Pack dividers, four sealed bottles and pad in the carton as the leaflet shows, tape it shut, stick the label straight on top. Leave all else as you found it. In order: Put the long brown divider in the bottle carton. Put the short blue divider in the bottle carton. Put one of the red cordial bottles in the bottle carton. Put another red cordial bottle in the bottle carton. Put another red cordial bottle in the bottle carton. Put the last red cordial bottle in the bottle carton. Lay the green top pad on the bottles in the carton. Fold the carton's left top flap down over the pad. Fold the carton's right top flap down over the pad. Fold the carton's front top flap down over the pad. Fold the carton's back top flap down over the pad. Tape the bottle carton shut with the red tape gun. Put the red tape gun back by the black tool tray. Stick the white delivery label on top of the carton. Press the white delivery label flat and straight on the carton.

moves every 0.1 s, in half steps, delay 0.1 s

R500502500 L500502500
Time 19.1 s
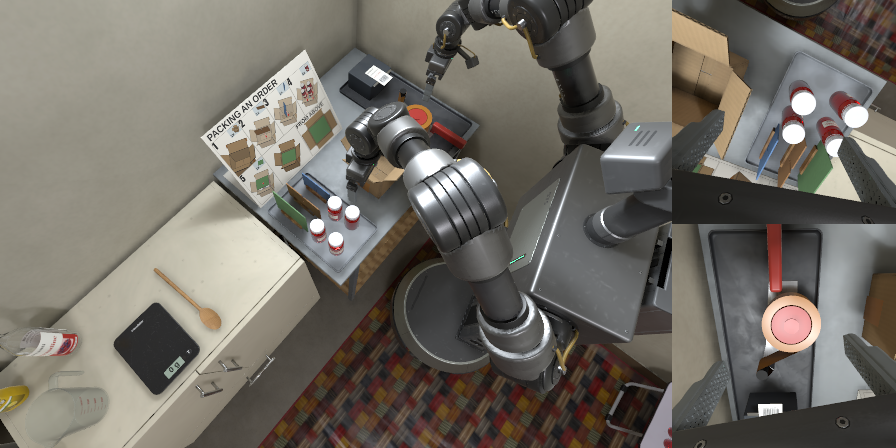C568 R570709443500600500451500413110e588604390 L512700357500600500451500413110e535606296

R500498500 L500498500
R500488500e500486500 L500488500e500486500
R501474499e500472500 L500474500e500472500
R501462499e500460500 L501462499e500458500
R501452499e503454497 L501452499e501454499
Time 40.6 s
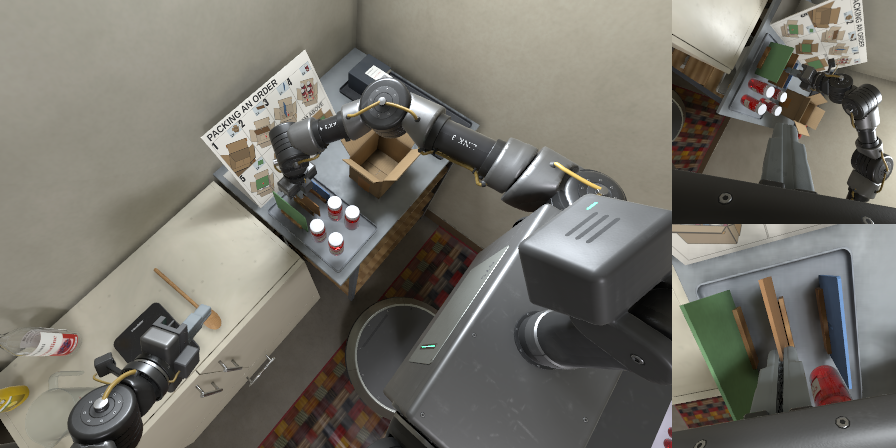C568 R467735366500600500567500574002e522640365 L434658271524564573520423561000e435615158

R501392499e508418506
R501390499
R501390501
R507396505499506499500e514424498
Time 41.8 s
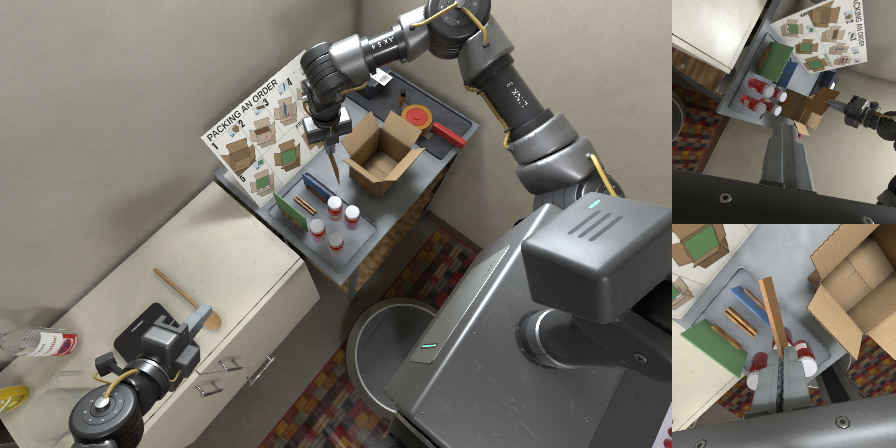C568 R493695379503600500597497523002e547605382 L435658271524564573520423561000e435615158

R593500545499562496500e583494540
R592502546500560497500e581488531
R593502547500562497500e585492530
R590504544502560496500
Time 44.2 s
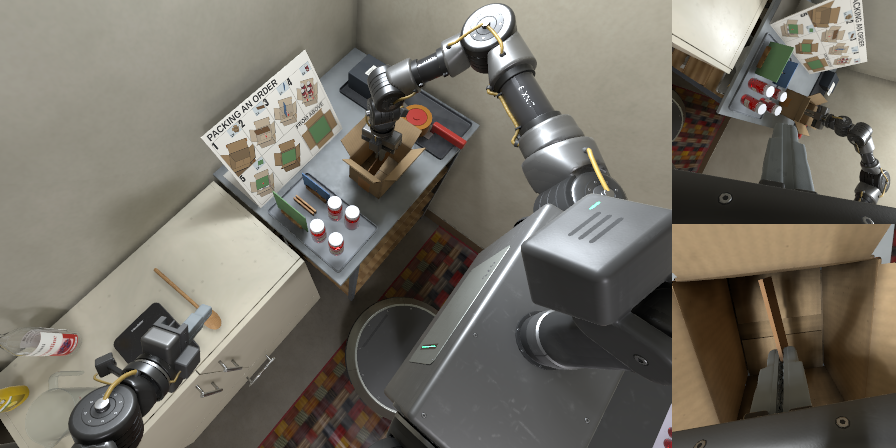C568 R529738397506600496582493443002e575631399 L435658271524564573520423561000e435615158

R495526494
R493514490
hold
R497502497500500500532
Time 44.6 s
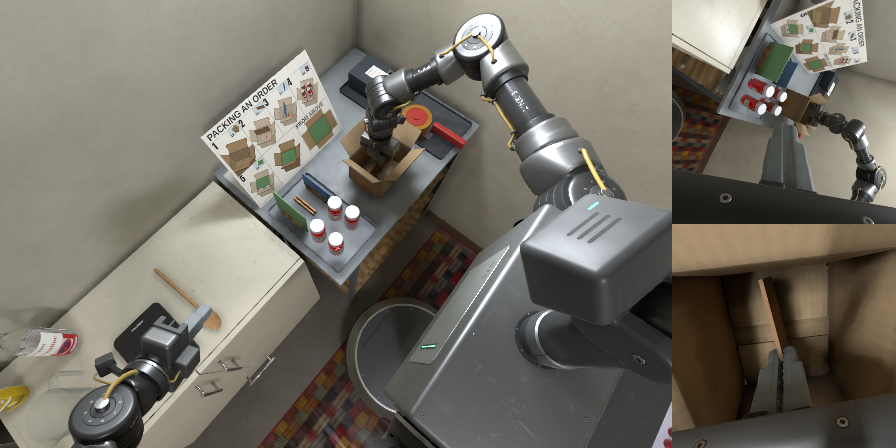C568 R528743396506600496582493443002e573635399 L435658271524564573520423561000e435615158

hold
hold
hold
hold
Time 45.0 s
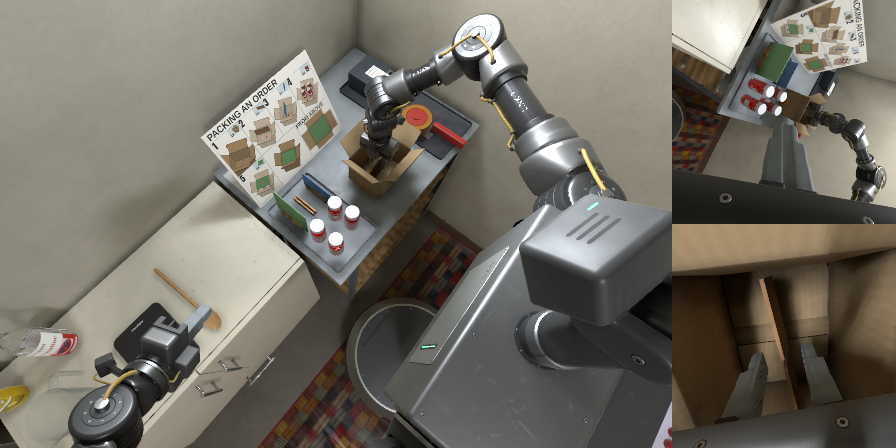C568 R528743396506600496582493443034e572635399 L435658271524564573520423561000e435615158

hold
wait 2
R500472500
R500440500
R500412500
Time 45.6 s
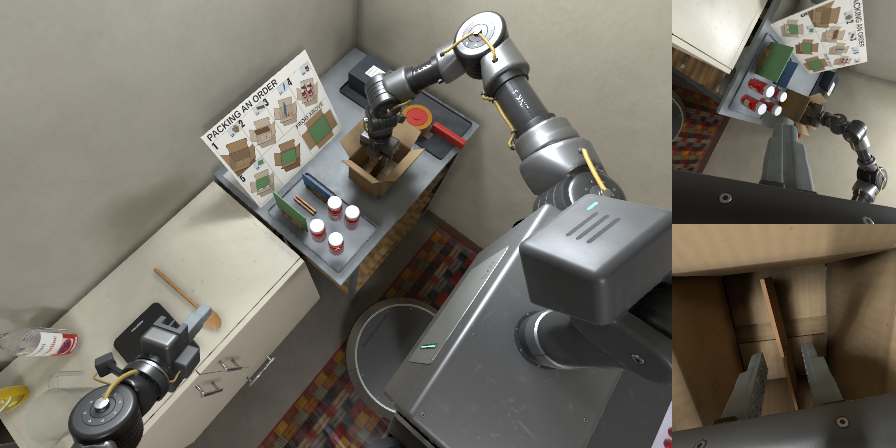C568 R528739396505600497582494443034e573634399 L435658271524564573520423561000e435615158

R500400497500498500500
R492394494499490501500e512430495
R479400489499478501500e495430488
R460432483499460501500
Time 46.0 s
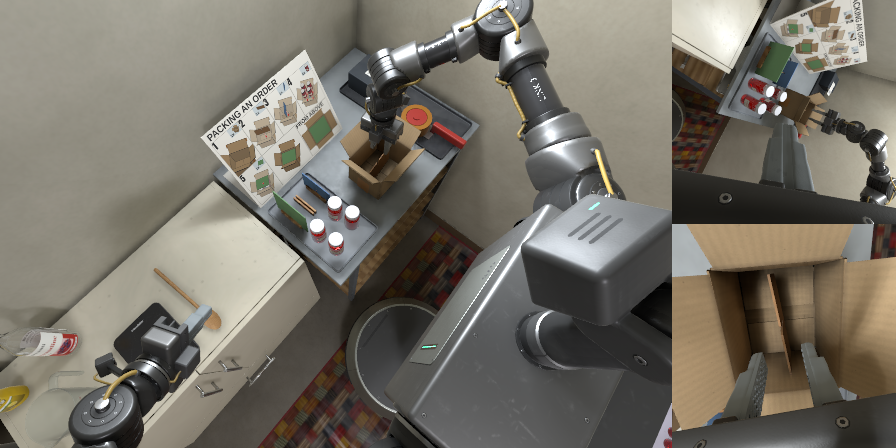C568 R526716395505600497586494449034e577618398 L435658271524564573520423561000e435615158

R447468475500446500500
R439492472500440503500
R436498472500438503497
R436500472500438503500
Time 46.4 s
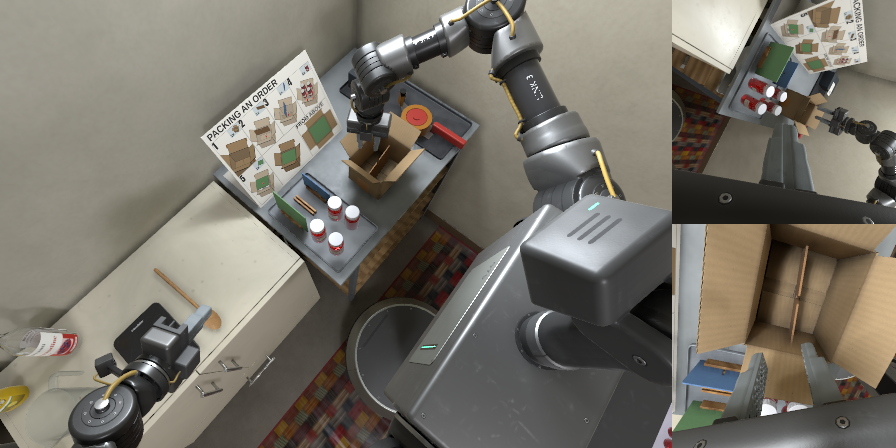C568 R516711390504600498598495481034e569615396 L434658271524564573520423561000e435615158

R437500471500438503500
R437500471498438504500e444488472
R437500471498438504500e445486470
R437500471500438506500
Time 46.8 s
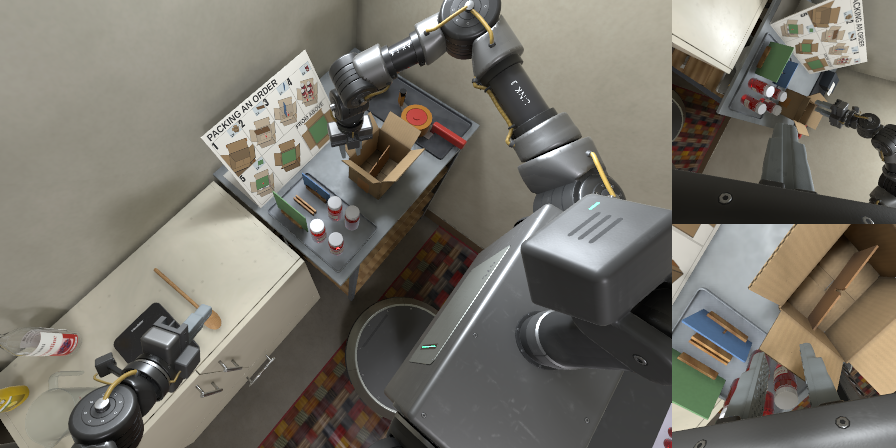C568 R503711384503600499597497525031e557613390 L435658271524564573520423561000e435615158

R437502471500438506500
R435512471501438504500
R435528471500444503500e445528470
R444560472500460503500e446554474
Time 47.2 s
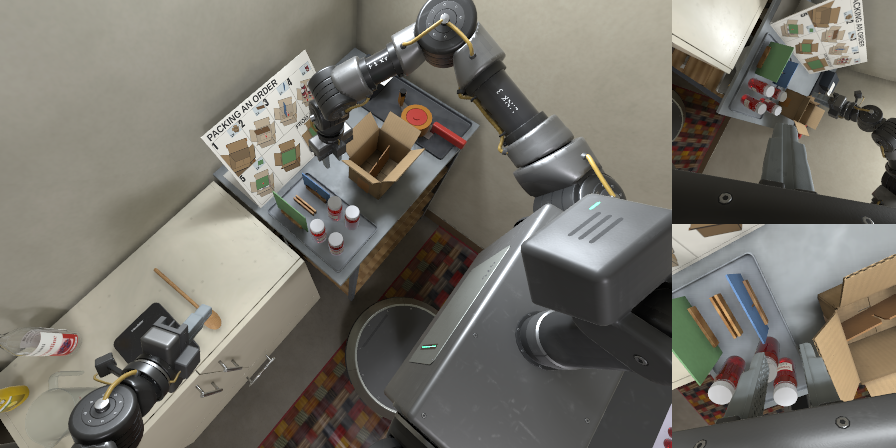C568 R490712378501600500577499564031e545612383 L435658271524564573520423561000e435615158

R456586479499478501500
R468586486
R481570491
R490542495
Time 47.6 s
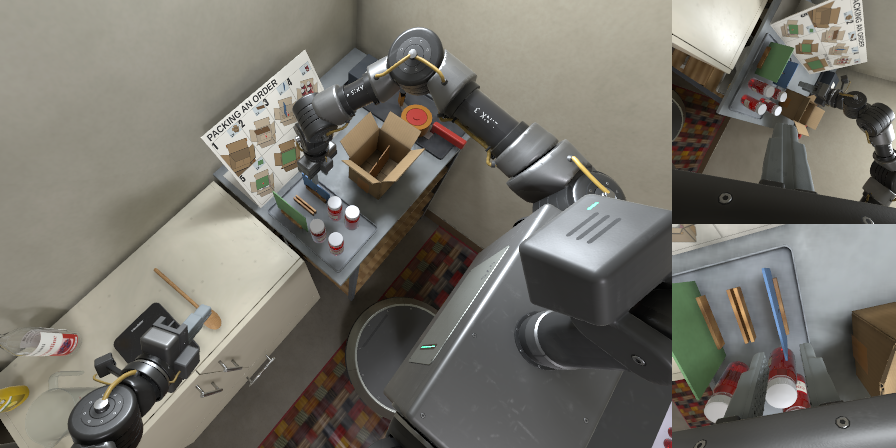C568 R481727374500600499567500574031e535624378 L434658271524564573520423561000e435615158

R499516499501500501500
hold
hold
hold
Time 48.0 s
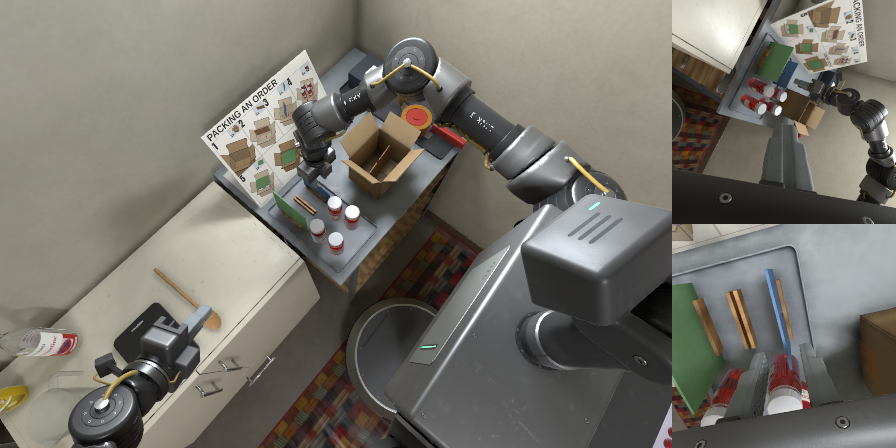C568 R481730374500600500567500574031e533628377 L435658271524564573520423561000e435615158

R500522500
R500540500
R500550500e497548500
R500548500
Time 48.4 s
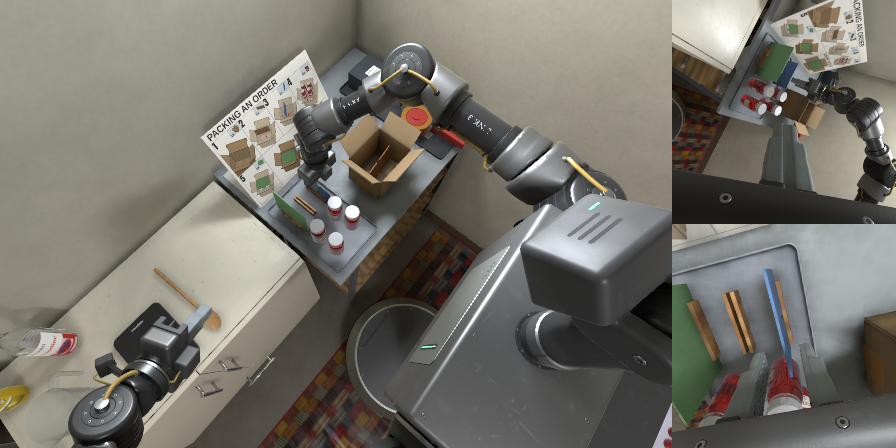C568 R480736374500600500567500574031e533633377 L435658271524564573520423561000e435615158

R501544499
R500534500
R500520500
hold
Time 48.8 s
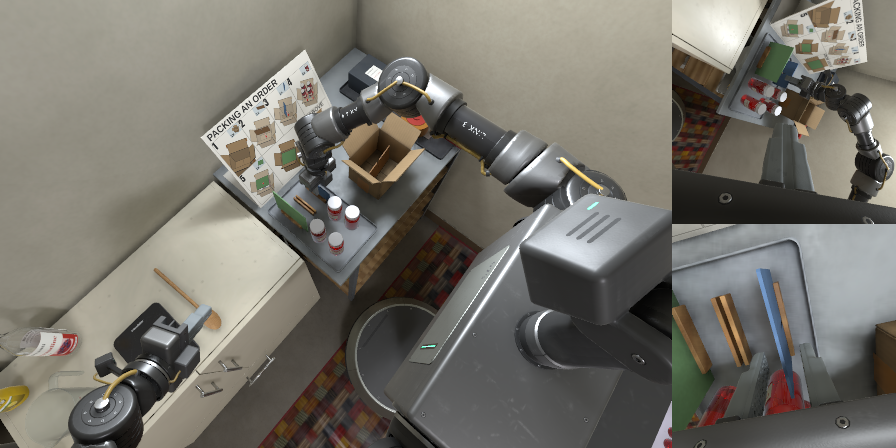C568 R480743374500600500567500574031e532638376 L435658271524564573520423561000e435615158

hold
R500502500500500500495
hold
hold
R501502499500500500495
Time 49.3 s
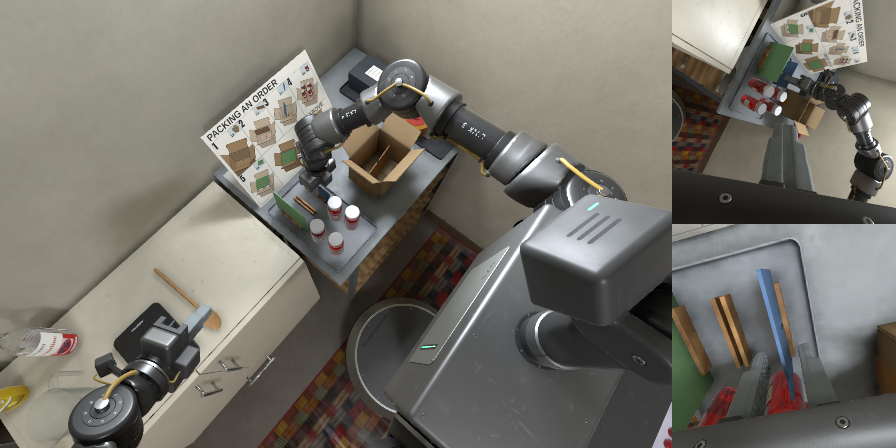C568 R480743374500600500567500574026e532639376 L435658271524564573520423561000e435615158

hold
R501502501500500500495
hold
R500502500500500500495
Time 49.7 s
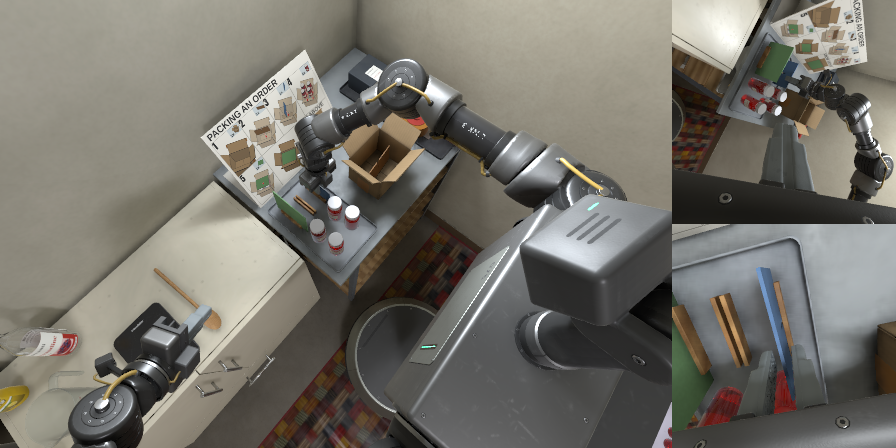C568 R481743374500600500567500574016e532639376 L435658271524564573520423561000e435615158

hold
R500502500500500500497
hold
R500502500500500500497
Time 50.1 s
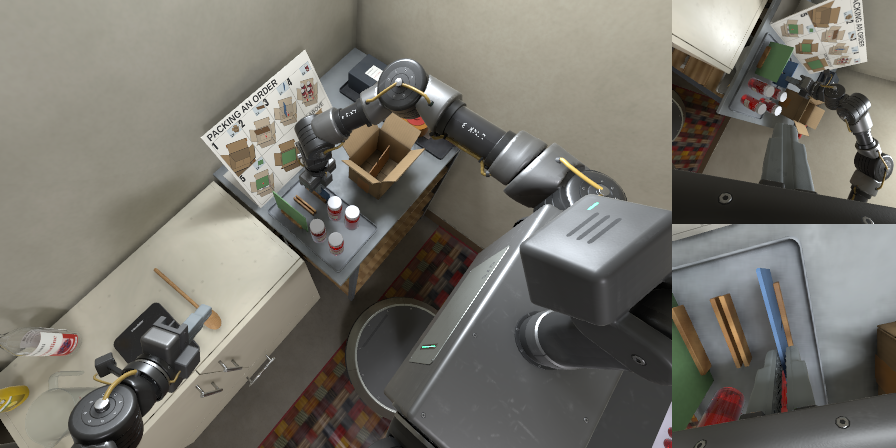C568 R480743374500600500567500574007e532639376 L435658271524564573520423561000e435615158

hold
hold
hold
hold
R501470499
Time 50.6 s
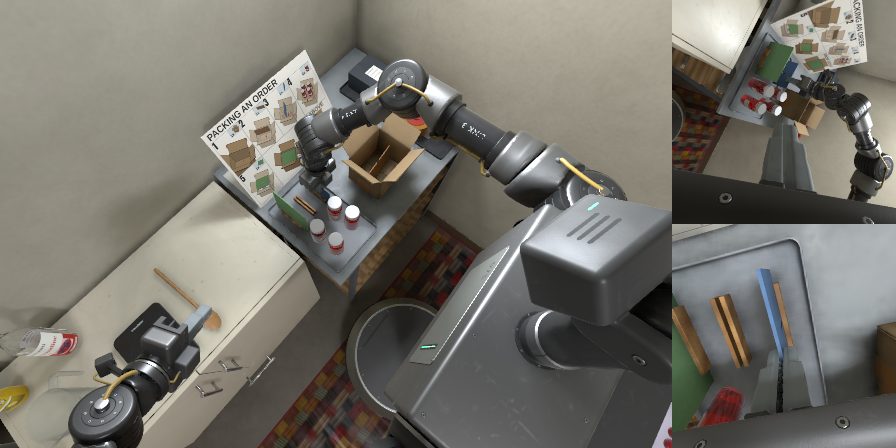C568 R480743374500600500567500574002e532639376 L435658271524564573520423561000e435615158

R501434499
R500406500
R503396500
R501390499
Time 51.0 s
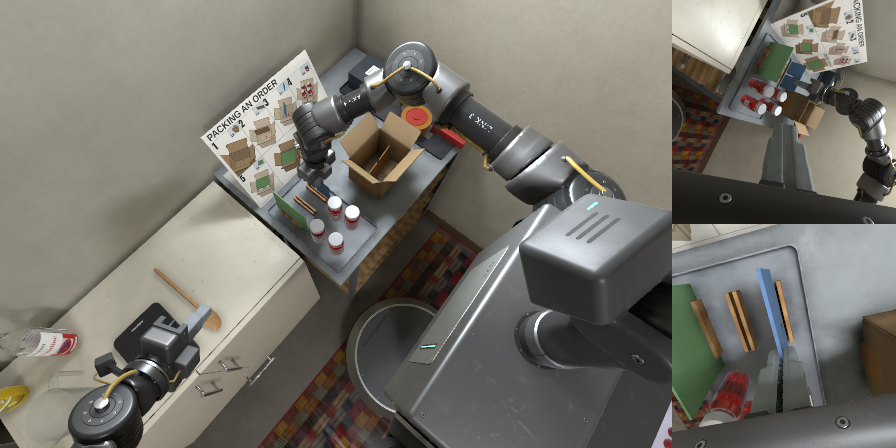C568 R481729374500600500567500574002e534631378 L435658271524564573520423561000e435615158

R501390499
R503392500501500499500
R508394503
R535412511e541432511
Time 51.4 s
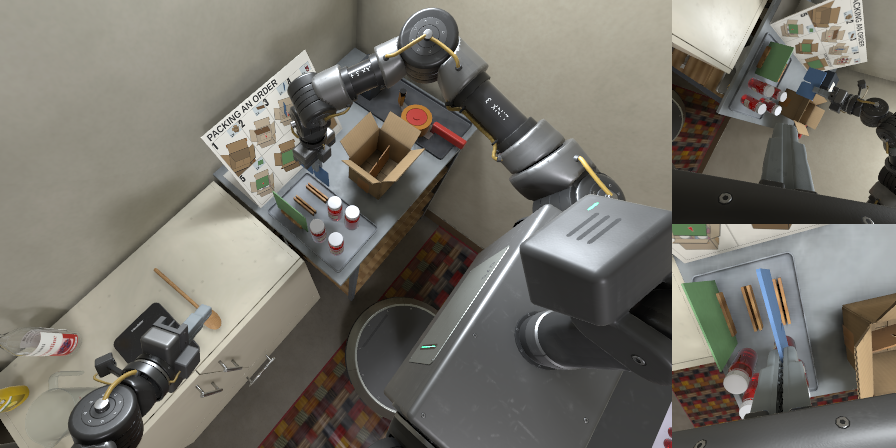C568 R481707374500600501567500574002e538616379 L435658271524564573520423561000e435615158

R566438521e565446529
R591468530e585464544
R602490536
R606500538
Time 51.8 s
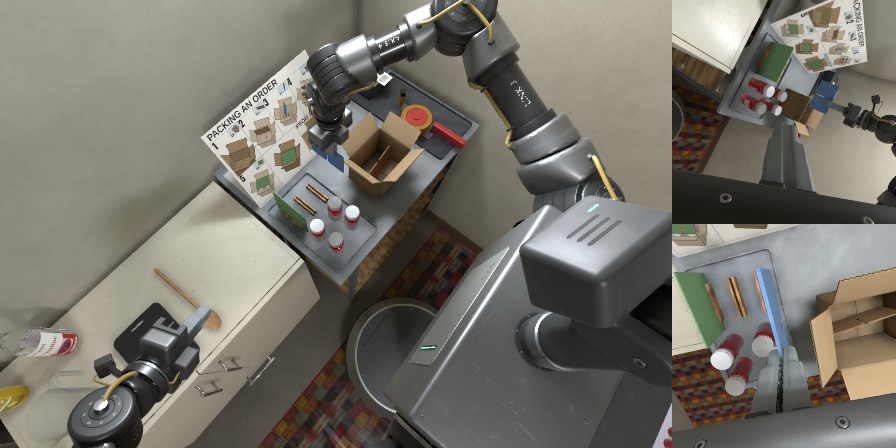C568 R494695378500600501567500574002e549605384 L435658270524564573520423561000e435615158

R605504537
R605502534
R605504534
R598514532
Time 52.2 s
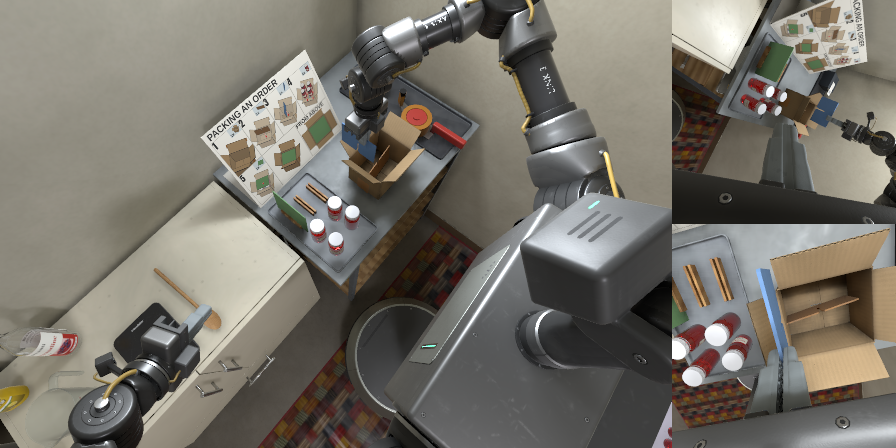C568 R518695386500600501567500574002e575605395 L435658271524564573520423561000e435615158

R588528530e584514520
R556546519
R522554507
R500538500
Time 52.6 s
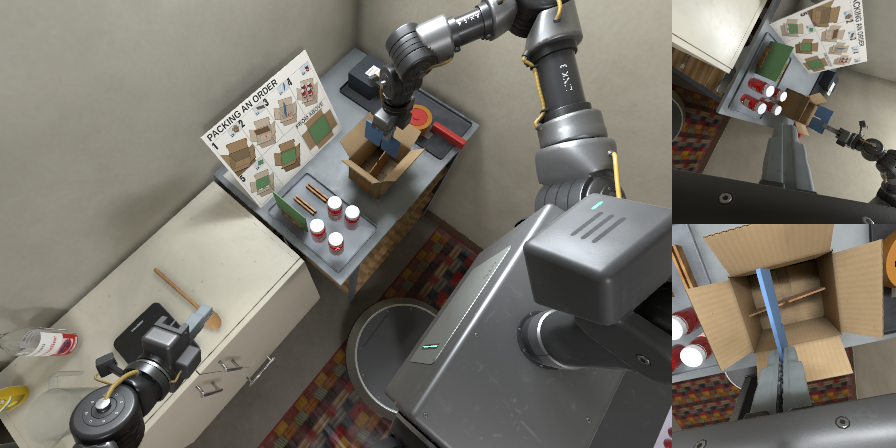C568 R531701390500600500567500574002e586608397 L435658271524564573520423561000e435615158

hold
hold
hold
R503502500
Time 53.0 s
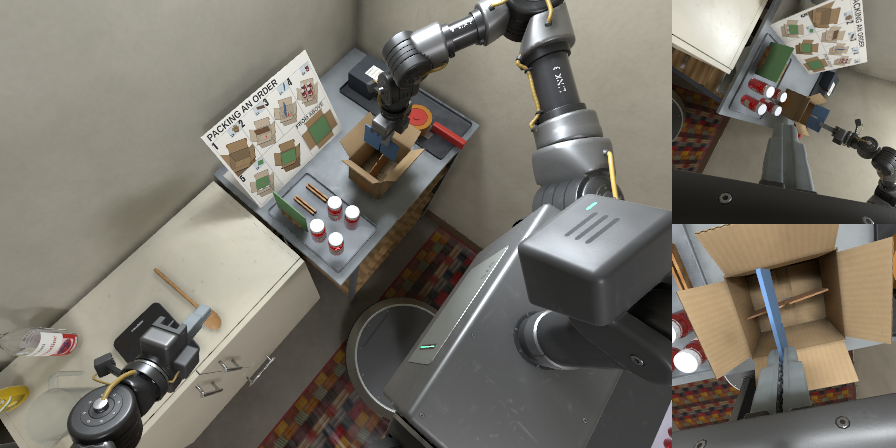C568 R530704390500600500567500574002e586610398 L434658270524564573520423561000e435615158

hold
hold
hold
R500502500
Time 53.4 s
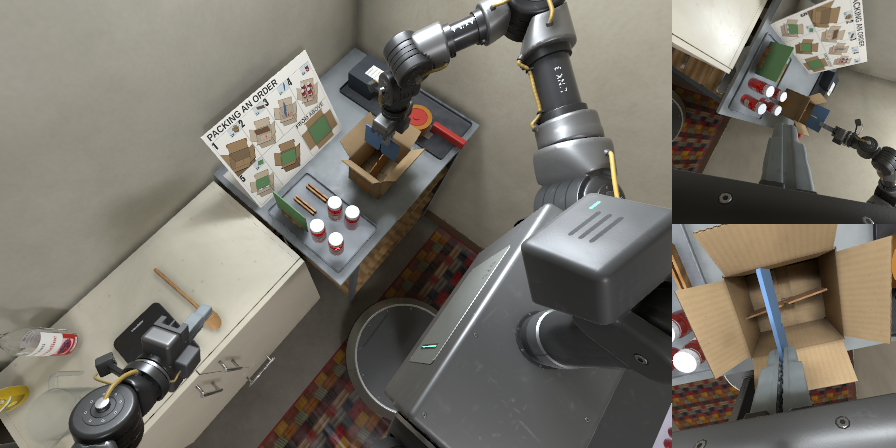C568 R531705391500600500567500574002e586611398 L435658271524564573520423561000e435615158

hold
hold
hold
hold
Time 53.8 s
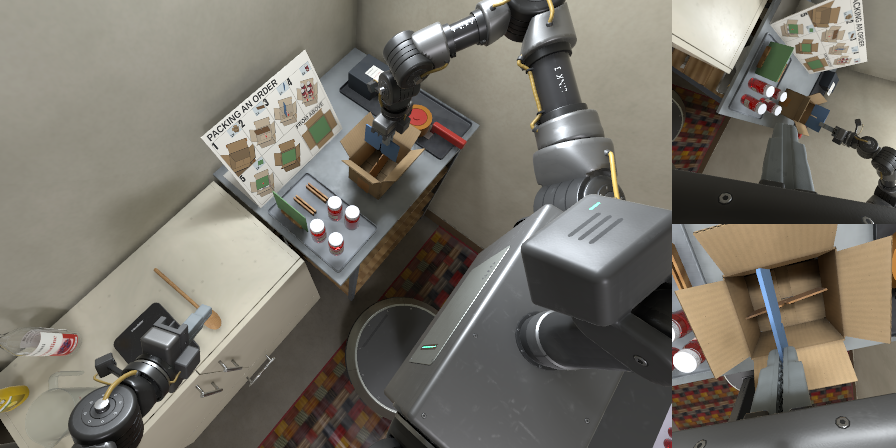C568 R531705390500600500567500574002e586611398 L435658271524564573520423561000e435615158

R497528500
R496552501
R497568503
R500566503
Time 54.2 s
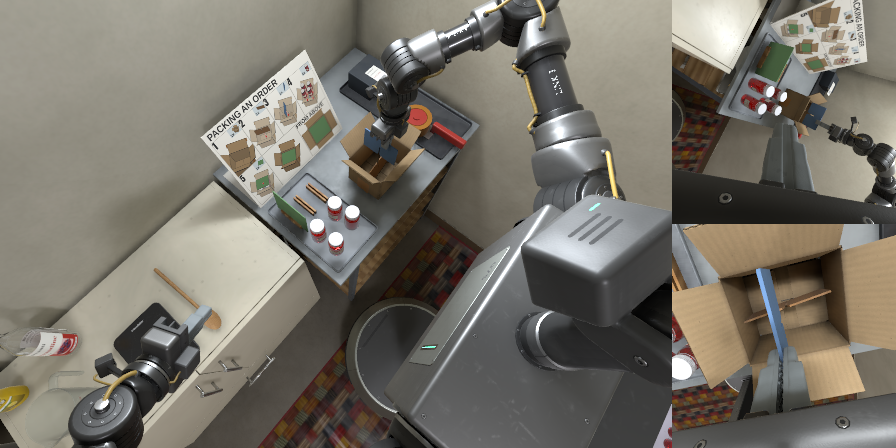C568 R530711391500600500567500574002e584614399 L435658270524564573520423561000e435615158

R501556501
R500544500
R501534499e493514501
R501528499
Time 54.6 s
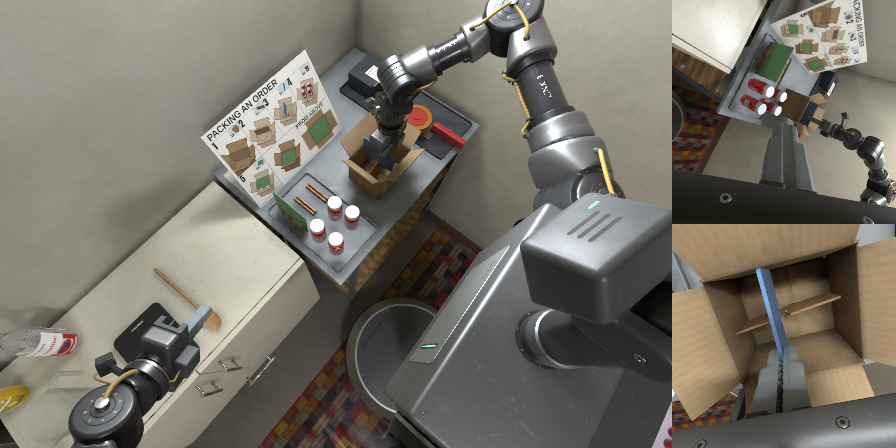C568 R530722391500600500567500575002e582621400 L435658271524564573520423561000e435615158

R500524500
R501524499e507524505
R504526499e507530505
R506528500e507526505
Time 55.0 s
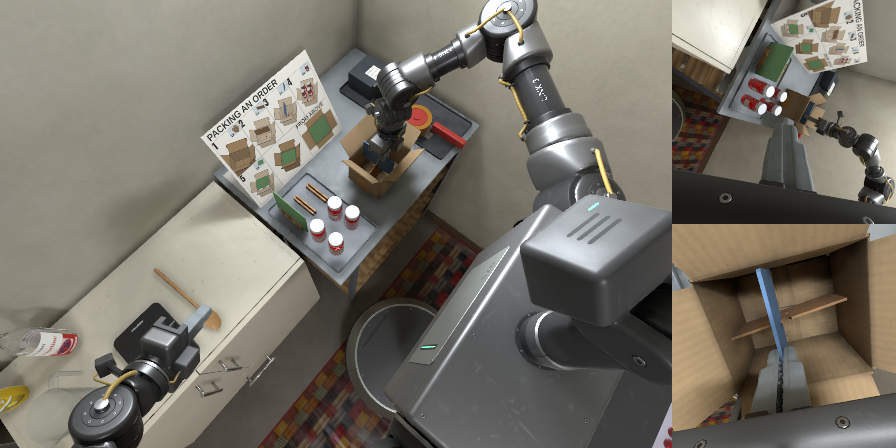C568 R530727391500600500567500574002e581626400 L435658271524564573520423561000e435615158

R508528503e506522503
R507526505e504518502
R505524506e504514502
R504520504
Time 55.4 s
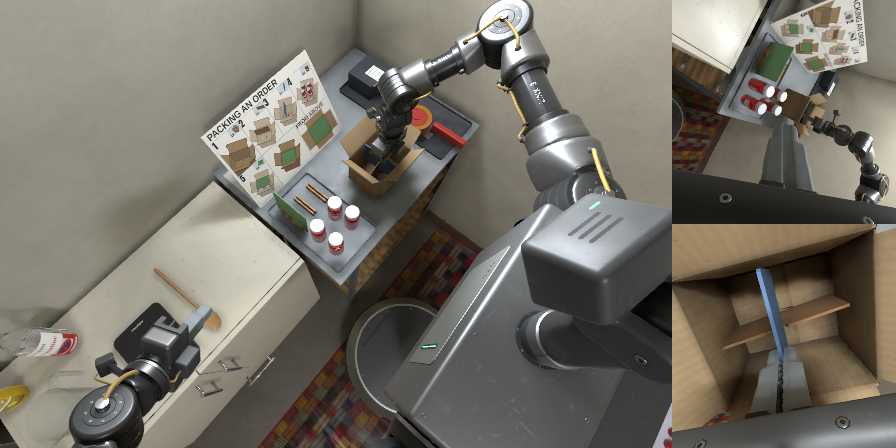C568 R532732391500600500567500574002e582629401 L435658271524564573520423561000e435615158

R503520503
R503520503
R503526503
R501530501
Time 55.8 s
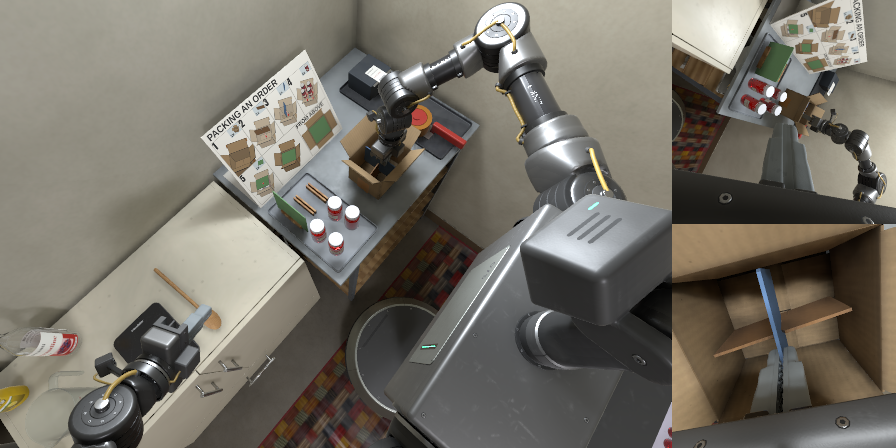C568 R532735392500600500567500574002e582632401 L435658271524564573520423561000e435615158

R500534500
R499530501
R501524501
R500516500
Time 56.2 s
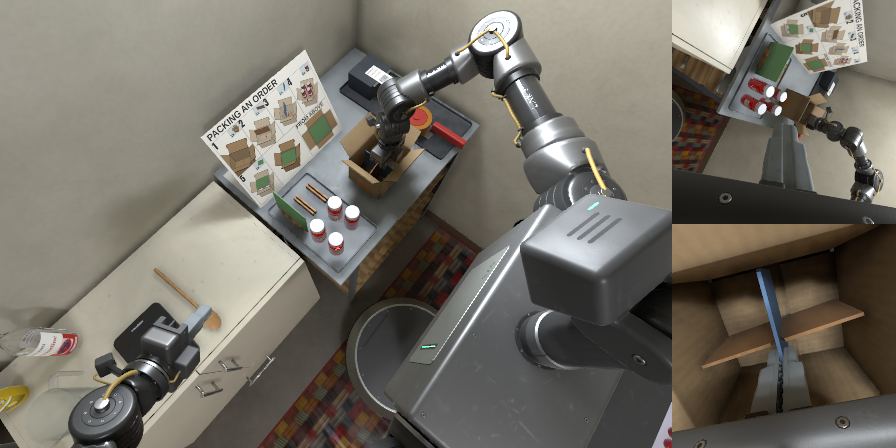C568 R532741392500600500567500575002e581636401 L435658271524564573520423561000e435615158

hold
R500504500
hold
hold
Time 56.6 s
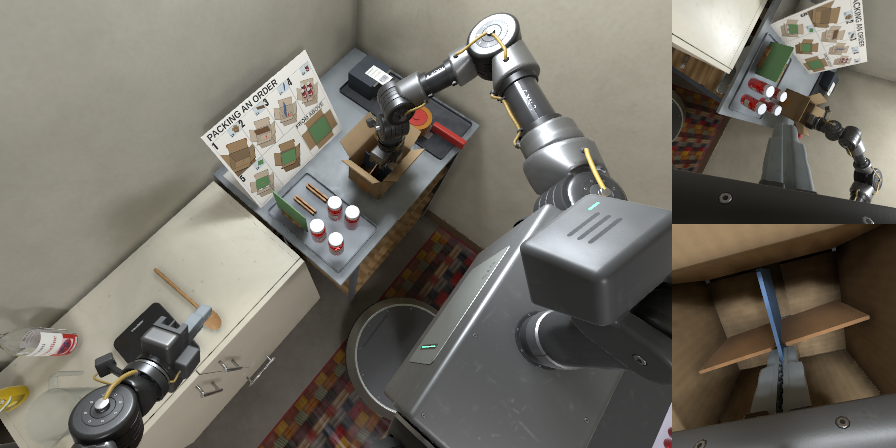C568 R532743392500600500567500575002e580637400 L435658271524564573520423561000e435615158

hold
hold
R501500499
hold
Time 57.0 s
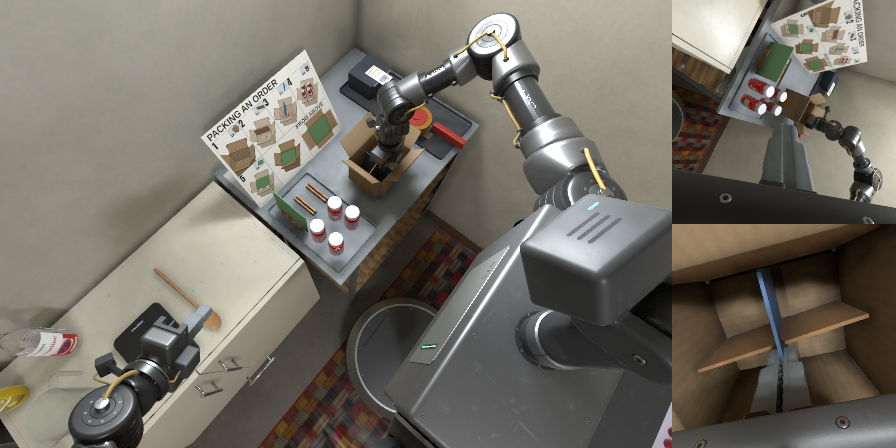C568 R532743392500600500567500574002e580637400 L435658271524564573520423561000e435615158

hold
hold
R500502500499502501516
hold
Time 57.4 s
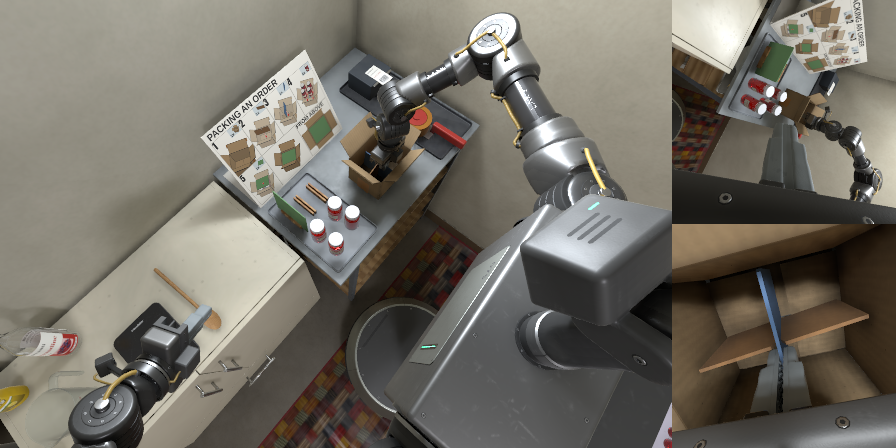C568 R532743392500600500567500574002e581637400 L435658271524564573520423561000e435615158

R500502500500500500500
R500502500
hold
hold
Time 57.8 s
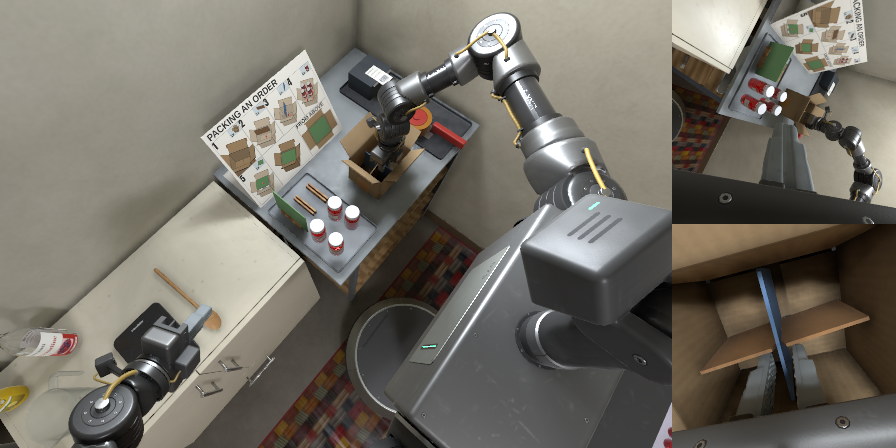C568 R532743392500600500567500574018e581637400 L435658271524564573520423561000e435615158

R500496500
R501472501
R501440501
R500412500e517440501
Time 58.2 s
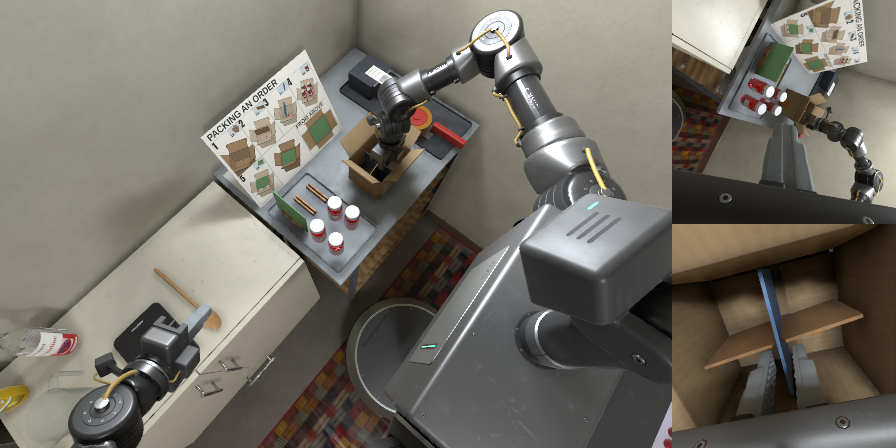C568 R532739393500600500567500574018e581635401 L435658271524564573520423561000e435615158

R499398496500500500505e517430498
R491394484
R480404467499500499516
R463434442
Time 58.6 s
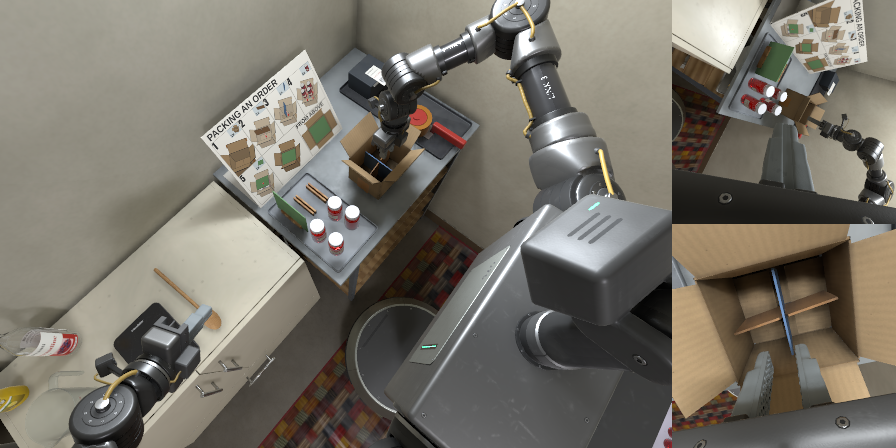C568 R531718391499600500567500574030e585623400 L435658271524564573520423561000e435615158

R448468420499500499513
R439490404e416484480
R436498401500500500513
R437498400
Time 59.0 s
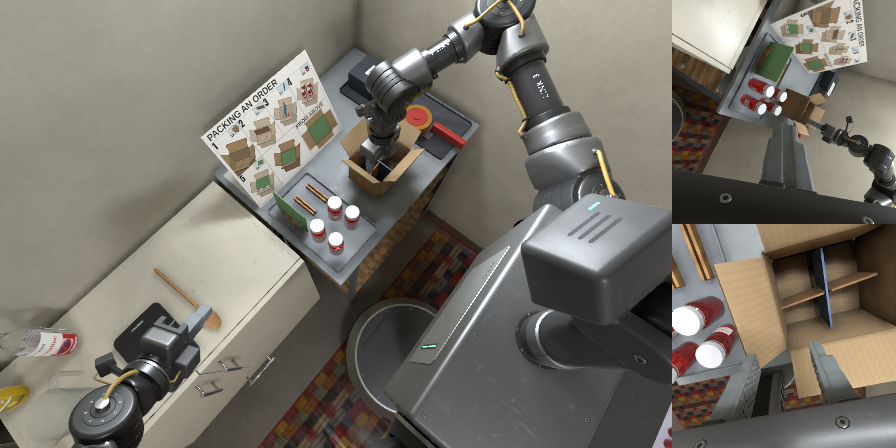C568 R521711374500600500567500574055e574617397 L435658271524564573520423561000e435615158

R439506401500500500505
R445530412
R455558428
R467570449e440544474
